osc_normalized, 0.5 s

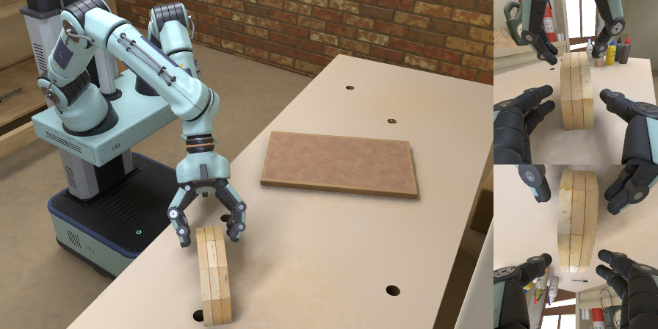R 795 -446 127, 39 -36 -85, 71 70 3, 81, tips 0 -55 177, 15 49 178, -15 49 178. L 732 -379 64, 67 -71 -24, -73 -69 0, 83, tips 0 55 177, 15 -50 178, -15 -50 178. Camera 1344 -1070 900, -48 66 -58, 81 58 -1

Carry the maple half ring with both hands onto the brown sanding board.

[0.019, -0.013, -0.145, 0.000, 0.000, 0.000, 0.15, 0.000, 0.039, 0.000, 0.000, -0.043, 0.000, 0.000, -0.043, 0.000, 0.052, -0.062, -0.128, 0.000, 0.000, 0.000, 0.11, 0.000, -0.033, 0.000, 0.000, 0.042, 0.000, 0.000, 0.042, 0.000]
